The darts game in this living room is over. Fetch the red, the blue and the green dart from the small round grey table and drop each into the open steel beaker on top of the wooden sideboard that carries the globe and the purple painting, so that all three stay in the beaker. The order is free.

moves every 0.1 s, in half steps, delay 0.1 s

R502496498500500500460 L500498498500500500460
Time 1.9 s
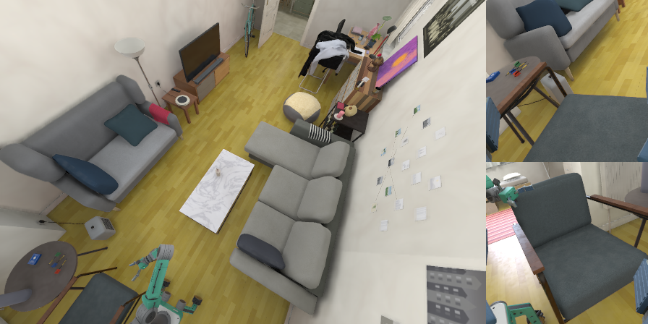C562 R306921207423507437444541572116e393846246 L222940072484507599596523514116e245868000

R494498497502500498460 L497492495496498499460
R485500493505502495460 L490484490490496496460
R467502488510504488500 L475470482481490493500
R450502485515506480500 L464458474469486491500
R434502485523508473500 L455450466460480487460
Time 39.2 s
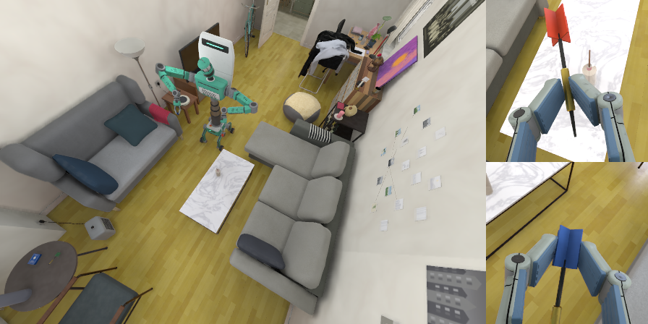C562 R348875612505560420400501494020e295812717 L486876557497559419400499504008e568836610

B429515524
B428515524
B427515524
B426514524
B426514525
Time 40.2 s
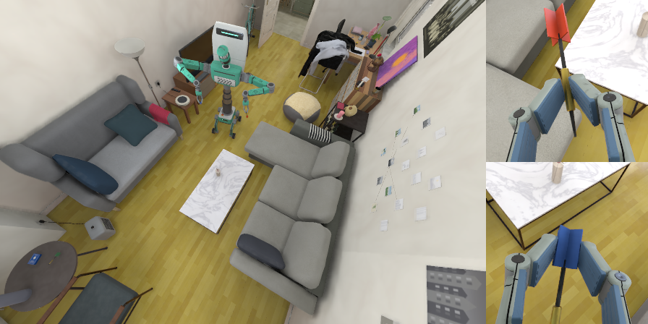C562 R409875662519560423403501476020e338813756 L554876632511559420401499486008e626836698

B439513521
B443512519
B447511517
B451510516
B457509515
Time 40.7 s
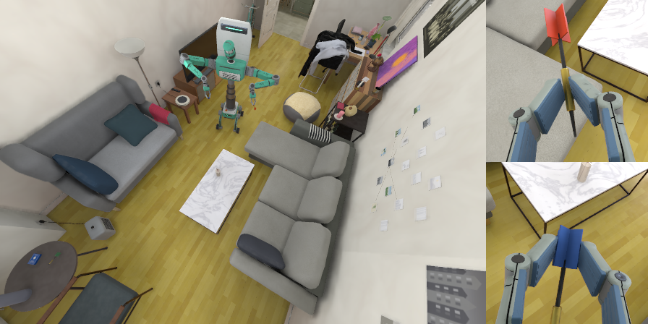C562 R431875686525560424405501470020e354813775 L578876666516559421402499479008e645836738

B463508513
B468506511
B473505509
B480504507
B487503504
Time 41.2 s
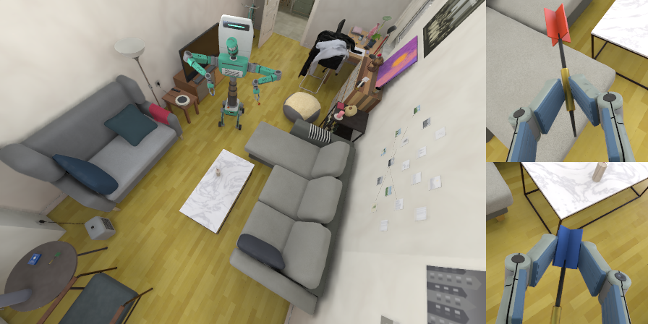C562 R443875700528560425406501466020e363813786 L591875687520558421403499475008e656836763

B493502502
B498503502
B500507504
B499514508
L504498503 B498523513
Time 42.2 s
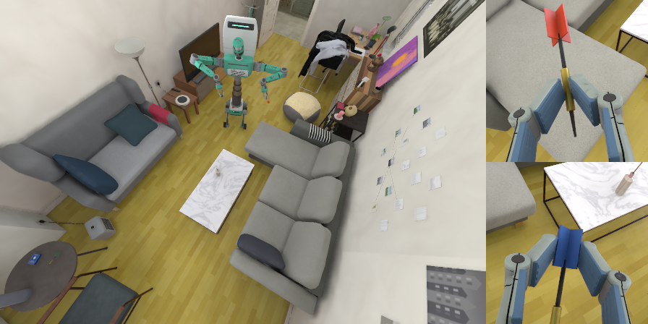C562 R476875696535560428410501457020e387812776 L624875696527559424406500466008e680837779

B494560536
B493564538
B492567540
B492570541
B492572543
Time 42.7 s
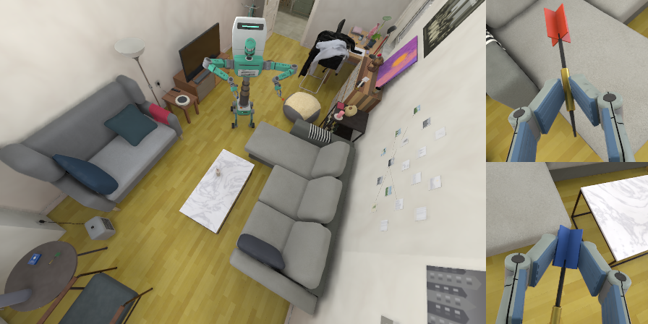C562 R528875693544560434416501445020e427812762 L675876714537559428411499454008e718837802

B492573543
B492573543
R499496504498500500500 B492572542
B492570542
B493568540
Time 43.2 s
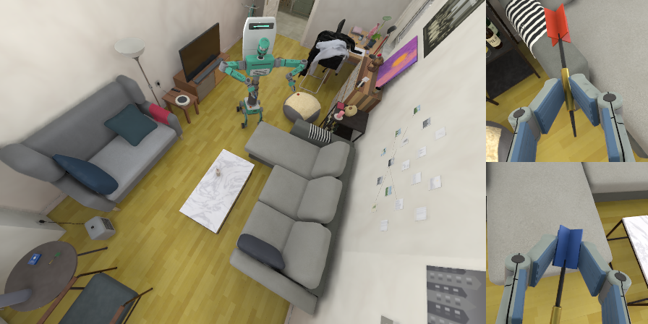C562 R588875699554560441426500433020e477813750 L730876742548559435420499440008e758836836

B493564538
B494560535
B494555532
B495549529
B496543526
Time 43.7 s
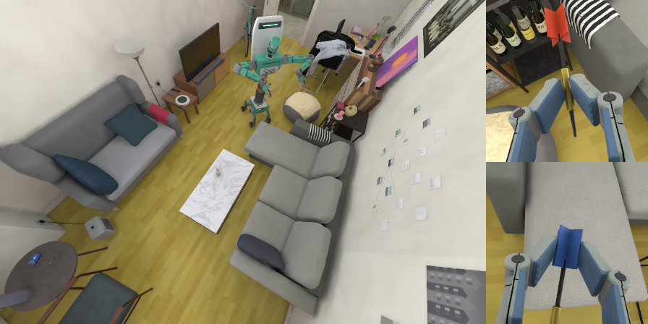C562 R641875712562560449436500423020e527813747 L775876775557559442429499430008e792836875

B497536522
B498529517
B498521512
B499514508
hold
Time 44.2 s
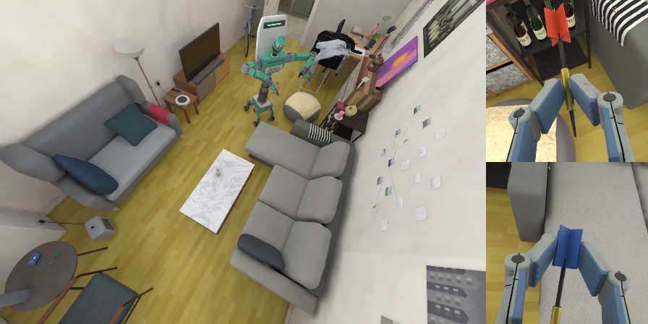C562 R661875719564560453441500420020e544813748 L791876789560559445433499426008e802836889

hold
hold
B502502501
B509506503
B519511506
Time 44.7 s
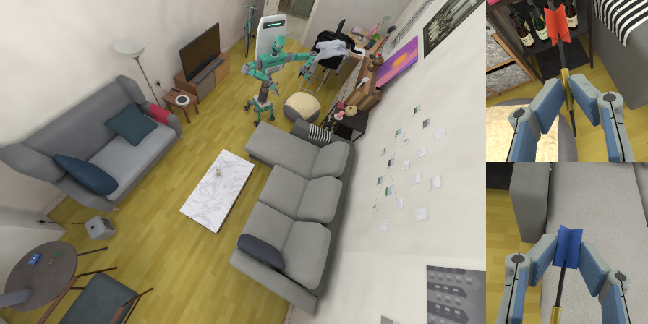C562 R662875719565559453441501419020e547813748 L791875790561558446434500425008e804836890

B531516509
B540521512
B548525515
B554528517
B558529518
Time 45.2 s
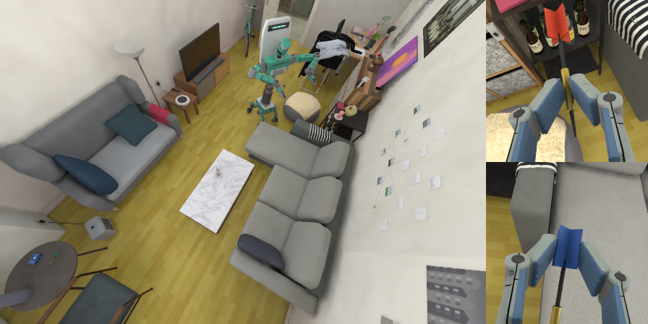C562 R686875707567560456445500417020e568813732 L813875783563558448437500423008e818837886

B559530518
B559530518
B556529518
B550526516
B543522514
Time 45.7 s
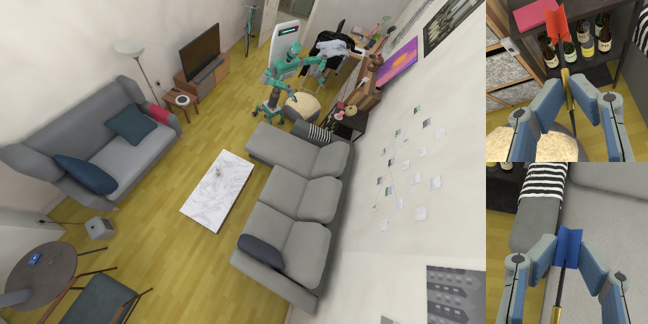C562 R728875688570560461451500413020e610813703 L849876773566559453442499418008e848836876

B535518511
B526513508
B514507505
B507502502
B510502500
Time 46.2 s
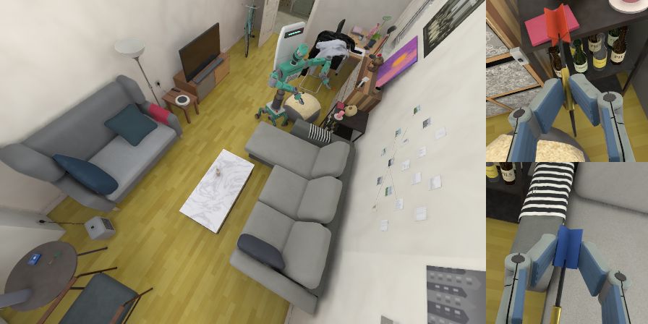C562 R743875683571560463453500412020e624813695 L862876771567559455445499417008e858836873

B522504500
B535507500
B546510500
B555512500
B561512500
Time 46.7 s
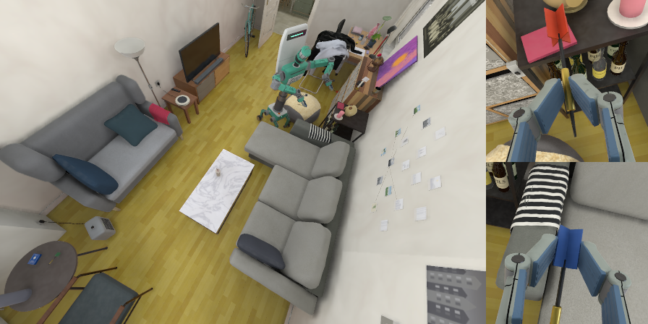C562 R754875670571560463453501412020e634813685 L872875759567558455445500417008e868836863

B564512500
B564512500
B561511500
B555510500
B546508500
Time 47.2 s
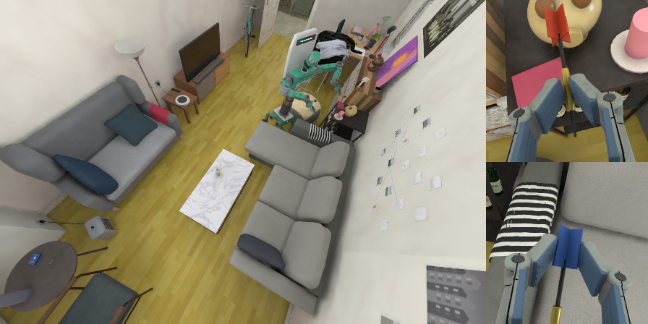C562 R778875647571560463453500412020e658813661 L897876735567559455445499417008e891836839

B536507500
B524505500
B512502500
hold
hold
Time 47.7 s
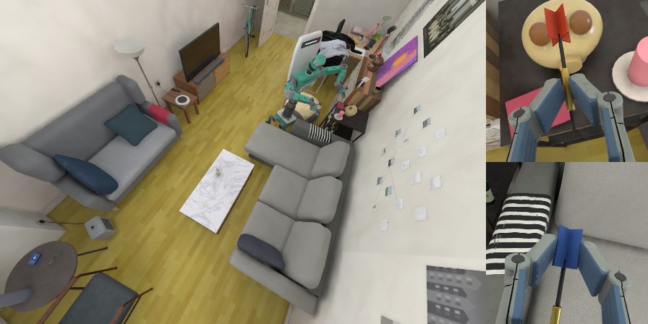C562 R788875637571560463453500412020e670813649 L907876725567559455445499417008e903836827

hold
hold
hold
hold
hold
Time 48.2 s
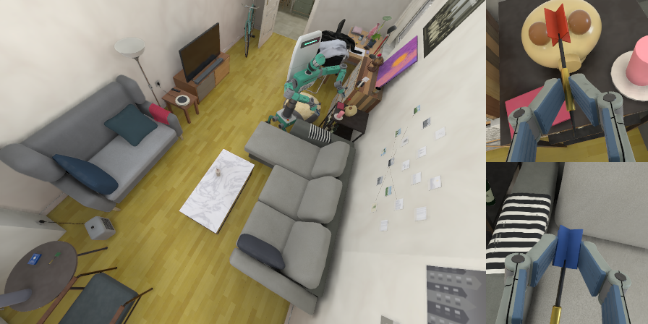C562 R787875637571560463453500412020e670813649 L906876725567559455445499417008e903836827

hold
hold
L506488503505504497500
L513478504511508494500
L527466507522516492500
L539454509533522487500
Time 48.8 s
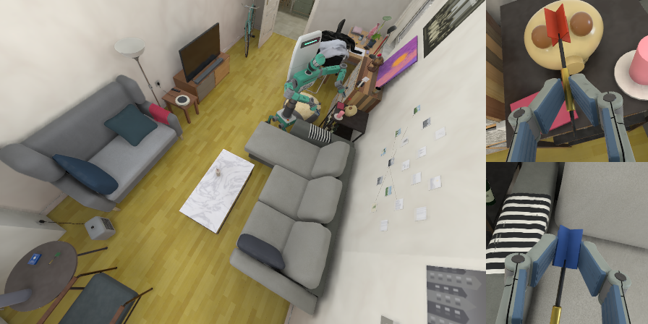C562 R787875637571560463453500412020e670813649 L908874726567559455442504419008e903836828

L551440513539528484500
L557432514544532481500
L560430514548534480500
L560430514548534478500
L560430514548534478500
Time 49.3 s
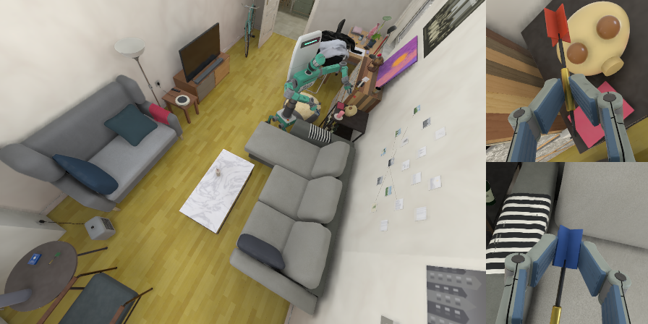C562 R787875637571560463453500412020e670813649 L922859728565565460427539443008e901831833

L560430514548536480500
L560428514548536480500
L560428514548534478500
L560428514548534478500
L559430512548536478500
